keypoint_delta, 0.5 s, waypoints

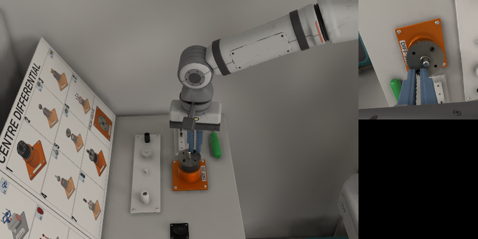R 24 715 731, -1 100 0, -99 -1 11, 6. Base. Camera 794, -1 65 76, 100 2 0

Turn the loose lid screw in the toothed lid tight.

R506500494480500483520500517 B500500500
